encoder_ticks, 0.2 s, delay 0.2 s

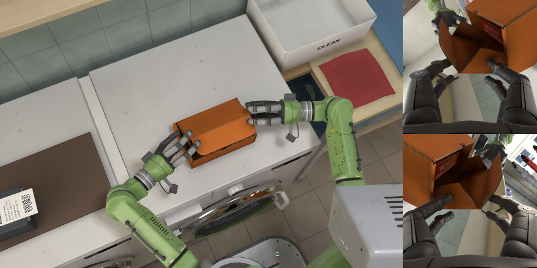R joints 20 -22 48 69 118 -104 -85, 515 -93 138, 42 90 -7, -47 28 83, 63, tips 19 -39 141, 18 40 140, -18 40 140, -18 -39 140. L joints 23 -15 38 74 121 -109 -81, 516 108 139, 40 -92 -7, 48 27 -83, 64, tips 19 40 147, 18 -41 147, -18 -40 147, -18 39 146. Torso joints 718. Base. Camera 103 255 1274, 33 -16 -93, -42 -91 0
2280,1796,2599,2835,3392,870,1079,63,19,-39,141,18,40,140,-18,40,140,-18,-39,140,2306,1878,2486,2891,3427,807,1130,64,19,40,147,18,-41,147,-18,-40,147,-18,39,146,718,0,0,2048

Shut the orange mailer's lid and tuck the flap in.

2287,1799,2550,2830,3437,872,933,62,18,-39,140,18,38,140,-18,40,140,-18,-39,141,2314,1875,2443,2885,3466,809,989,62,19,40,146,18,-38,147,-18,-39,147,-18,39,146,718,0,0,2048
